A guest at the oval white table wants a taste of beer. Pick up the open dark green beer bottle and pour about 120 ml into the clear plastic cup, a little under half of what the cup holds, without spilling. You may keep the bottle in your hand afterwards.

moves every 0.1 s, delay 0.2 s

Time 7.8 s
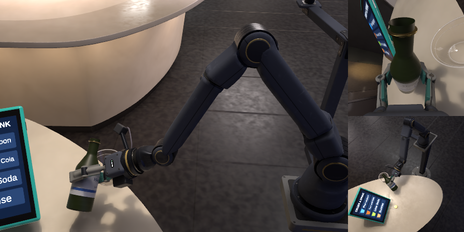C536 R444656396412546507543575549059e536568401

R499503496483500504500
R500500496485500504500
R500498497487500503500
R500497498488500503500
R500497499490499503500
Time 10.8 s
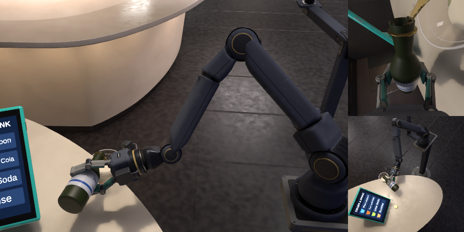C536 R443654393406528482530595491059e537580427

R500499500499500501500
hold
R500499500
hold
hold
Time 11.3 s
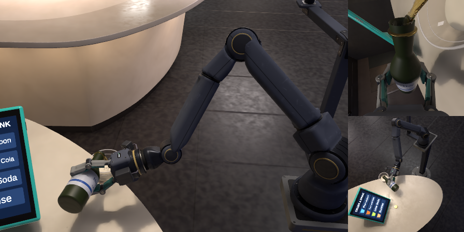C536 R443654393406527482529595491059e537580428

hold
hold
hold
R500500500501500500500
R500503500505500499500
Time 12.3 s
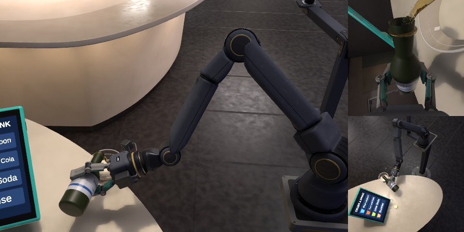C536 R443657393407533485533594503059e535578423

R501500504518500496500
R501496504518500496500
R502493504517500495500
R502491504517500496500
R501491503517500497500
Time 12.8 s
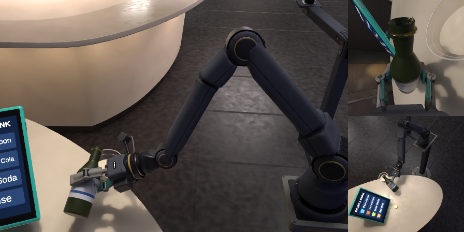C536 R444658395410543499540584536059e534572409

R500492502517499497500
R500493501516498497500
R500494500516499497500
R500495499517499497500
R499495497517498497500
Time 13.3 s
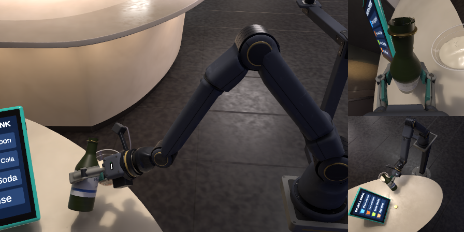C536 R444654396413547514544563564059e537566393

R499496496516498497500
R499497495516499497500
R499498494516499497500
R498498492516499497500
R498499491516499497500
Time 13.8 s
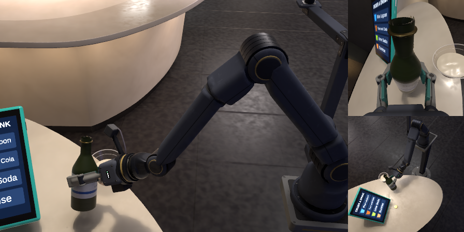C536 R443652394415546527545536582059e537567380

R498500491516498497500
R498499491514498497500
R498500492512499497500
R499500493509499499500
R499500495506499499500
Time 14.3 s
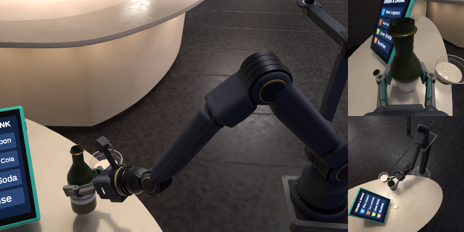C536 R442652390417542536544510589059e536569371

R500500497503500499500
R500500499
hold
hold
hold
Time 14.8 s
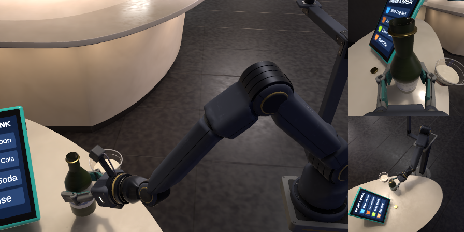C536 R442652388417539540544500590059e535571367

hold
hold
R500499500
hold
hold
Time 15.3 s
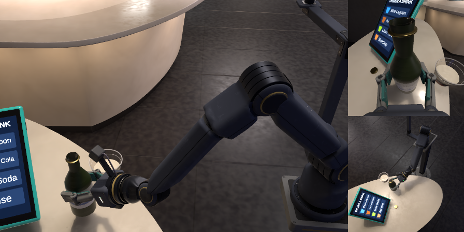C536 R442652388417539540544500590059e535571367

hold
hold
hold
hold
hold
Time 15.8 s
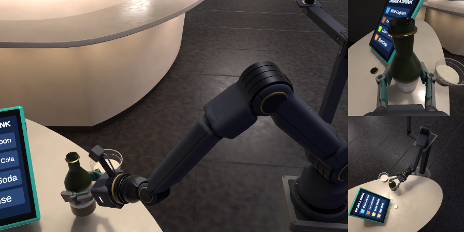C536 R442652388417539540544500590059e535571367

hold
hold
hold
hold
hold
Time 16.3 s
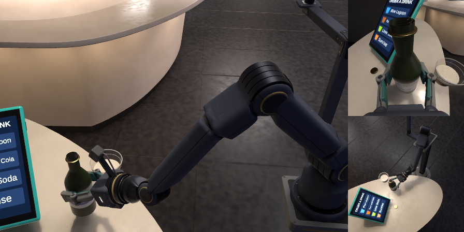C536 R442652388417539540544500590059e535571367

done
